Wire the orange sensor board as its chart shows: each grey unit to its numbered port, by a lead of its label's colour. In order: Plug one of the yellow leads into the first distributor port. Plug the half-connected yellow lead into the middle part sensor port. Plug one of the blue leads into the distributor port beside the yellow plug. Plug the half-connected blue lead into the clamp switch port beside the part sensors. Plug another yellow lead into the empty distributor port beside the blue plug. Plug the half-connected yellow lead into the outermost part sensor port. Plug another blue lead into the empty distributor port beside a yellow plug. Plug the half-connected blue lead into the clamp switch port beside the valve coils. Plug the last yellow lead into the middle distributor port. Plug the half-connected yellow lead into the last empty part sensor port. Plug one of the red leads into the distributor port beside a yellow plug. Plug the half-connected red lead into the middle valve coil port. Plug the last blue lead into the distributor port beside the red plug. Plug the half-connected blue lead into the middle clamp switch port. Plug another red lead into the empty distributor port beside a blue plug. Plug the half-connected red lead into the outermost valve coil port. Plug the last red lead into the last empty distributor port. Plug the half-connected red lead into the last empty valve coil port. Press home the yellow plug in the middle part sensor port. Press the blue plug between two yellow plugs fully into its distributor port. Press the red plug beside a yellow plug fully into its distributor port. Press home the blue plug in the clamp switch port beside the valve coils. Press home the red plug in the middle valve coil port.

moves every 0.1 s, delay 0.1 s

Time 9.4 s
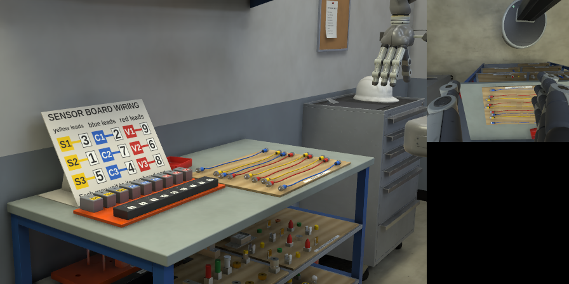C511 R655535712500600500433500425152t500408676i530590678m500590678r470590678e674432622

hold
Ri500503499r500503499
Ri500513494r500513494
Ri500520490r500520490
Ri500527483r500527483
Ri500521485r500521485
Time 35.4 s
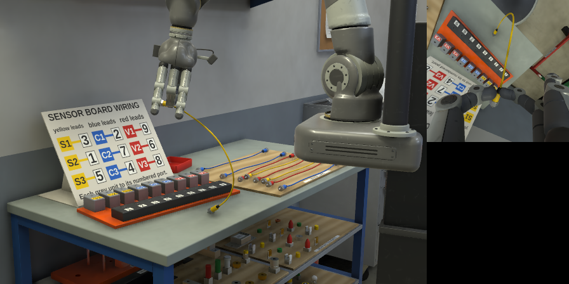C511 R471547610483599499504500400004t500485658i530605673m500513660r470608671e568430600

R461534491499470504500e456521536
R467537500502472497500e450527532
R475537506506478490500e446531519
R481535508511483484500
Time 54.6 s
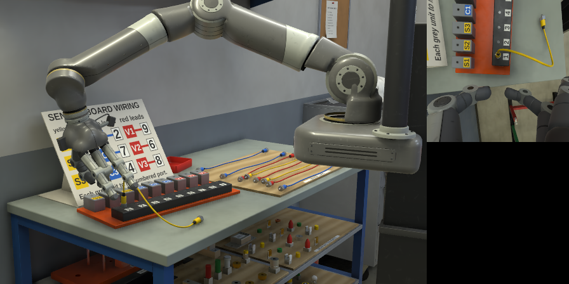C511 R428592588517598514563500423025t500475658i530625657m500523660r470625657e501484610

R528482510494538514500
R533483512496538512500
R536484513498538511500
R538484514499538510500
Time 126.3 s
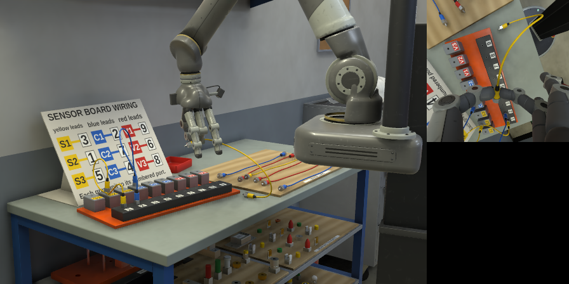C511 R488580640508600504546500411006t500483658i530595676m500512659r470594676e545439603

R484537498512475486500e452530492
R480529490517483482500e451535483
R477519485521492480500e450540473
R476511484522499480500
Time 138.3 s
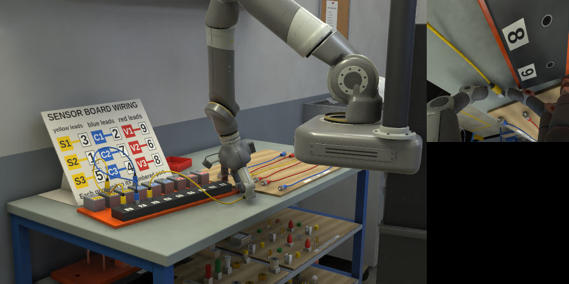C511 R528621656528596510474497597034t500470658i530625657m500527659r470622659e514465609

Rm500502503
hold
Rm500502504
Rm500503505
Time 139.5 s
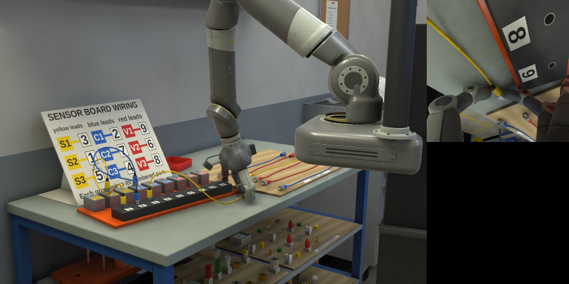C511 R528622656526596512474495596022t500476658i530625657m500521658r470621660e514465608

Rt500504500
Rt500504500m500497502
Rt500504499m500497501
Rt500504499m500497501
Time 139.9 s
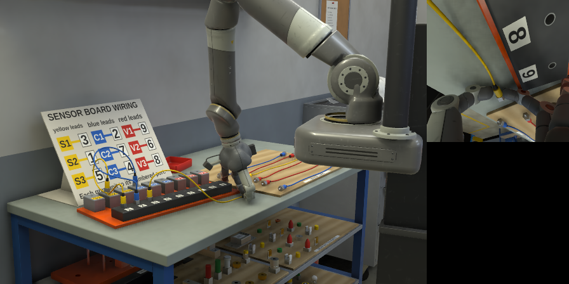C511 R528622656526596512474495596016t500480658i530625657m500519659r470621660e514465608

Rt500504500m500497501
Rm500497501
Rt500504500m500497501
Rt500500499m500499500
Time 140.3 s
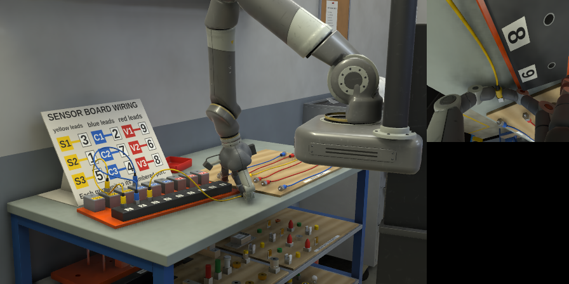C511 R528622656526596512474495596011t500484658i530625657m500518659r470621660e514465608

Rt500503497i500495504m500493497r500501499
Rt500506495i500493506m500488494r500497503
Rt500507496i500493506m500486494r500493505
R500502498i500492506r500492506
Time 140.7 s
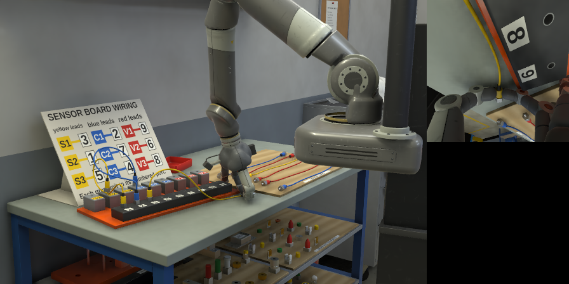C511 R528622656526596512474495596007t500486656i530621660m500517658r470619662e514465609

R501498498r500492506
R501493498t500507496i500492506m500486494r500492505
R501487499t500508496i500492506m500486493r500494504
R500482500i500492505
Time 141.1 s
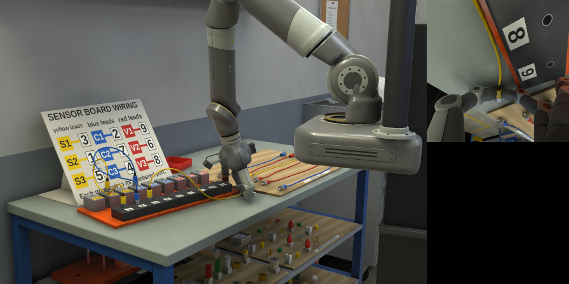C511 R528620656527596511474496596007t500486657i530615665m500516659r470609669e515464608

R500481500t500507496i500492505m500488494r500495502
R500485500t500504498i500492505m500492497r500496502
R500490500t500503498i500492505m500494497r500496502
R500495500i500493504r500495503
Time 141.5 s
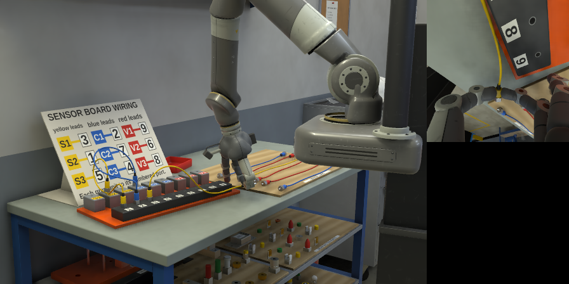C511 R528613656527596511473497596007t500486658i530605671m500515659r470603673e519458605

Rr500495502
R500500500r500497501
Ri500498500r500498501
R499499500r500497501
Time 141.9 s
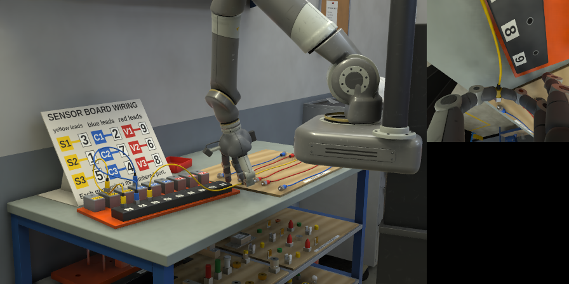C511 R528611656527596510473497596007t500485658i530598675m500515659r470597675e519457604

R493493499500501500500i500498501
R486486496500502500500
R476478493500503500500
R468470492500505500500
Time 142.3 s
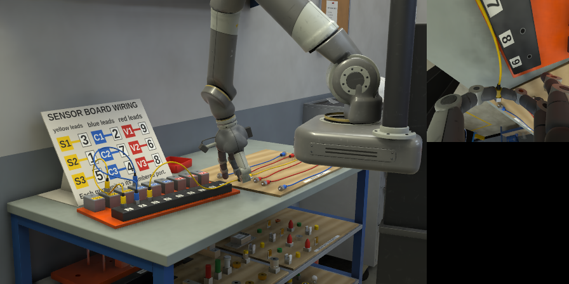C511 R524607655527596510475497597007t500485658i530596676m500515659r470594676e520456602

R463464491500506500500t500504498i500499500m500492496
R460462489500506500500t500505497m500491495
R458461489500505500500t500506497m500489494
R458461489500505500500t500507496m500488493
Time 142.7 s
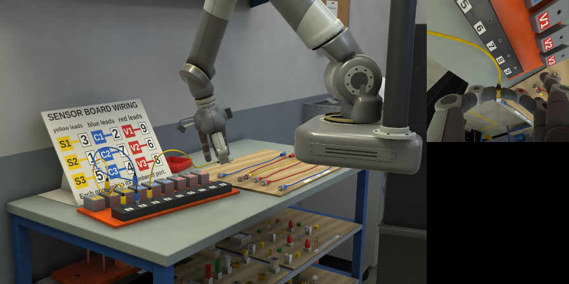C511 R507591650527596508484496599007t500485658i530595676m500515659r470594676e525451593

R457462489499504501500t500508495m500486492
R456463488499502503500t500509495
R454466487499499506500m500485492
R453468486499495508500
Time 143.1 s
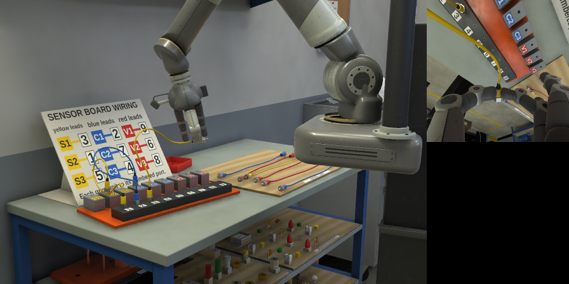C511 R488575645524597507488496599006t500485658i530595676m500515659r470594676e529448588

R451472485498490511500
R450476484497487514500i500499500m500487492
R449480483495483516500m500486492
R447483482494479518500
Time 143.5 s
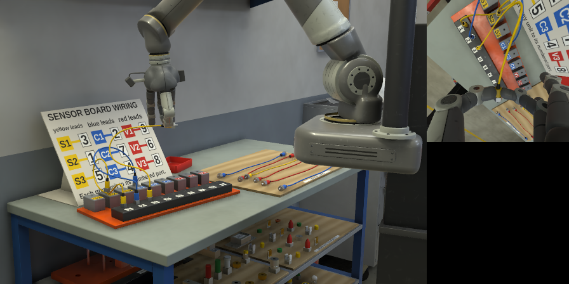C511 R469564639509599506476496597006t500485658i530595676m500515659r470594676e533445587

R447485482492476520500
R447486482489475521500
R447488483487476521500
R447492483484479521500
